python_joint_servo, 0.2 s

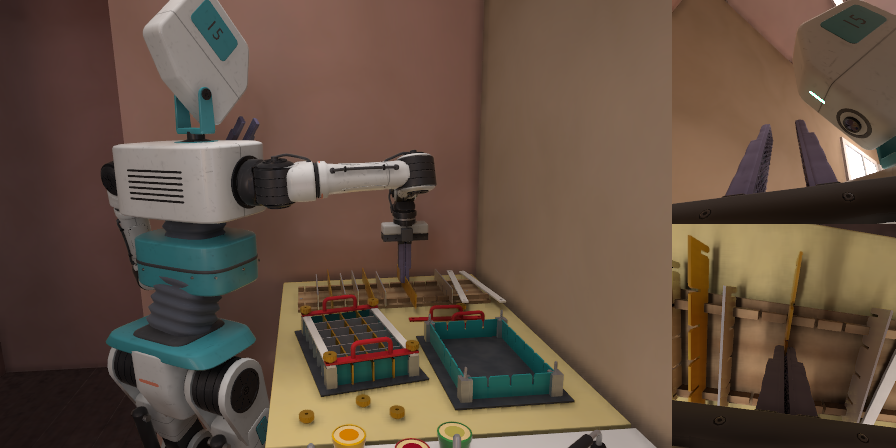R joints 94 54 -110 86 -86 73 -2, 507 -353 871, 1 0 -100, 54 -84 0, 2. L joints 14 11 -31 139 -49 32 -52, 233 -27 1329, -14 -65 74, -92 36 14, 30. Torso joints 381. Base. Camera -838 -883 1347, 85 48 -21, 48 -87 -3
right.servo_j([1.641, 0.949, -1.916, 1.496, -1.509, 1.278, -0.034])
right.gripper.move(0.002)
left.servo_j([0.240, 0.197, -0.548, 2.428, -0.848, 0.562, -0.906])
left.gripper.move(0.030)
torso.move(0.381)
base.move(0.000, 0.000, 0.000)

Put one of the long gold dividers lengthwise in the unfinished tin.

right.servo_j([1.696, 0.986, -1.894, 1.531, -1.494, 1.347, -0.039])
right.gripper.move(0.000)
left.servo_j([0.240, 0.197, -0.549, 2.428, -0.849, 0.561, -0.905])
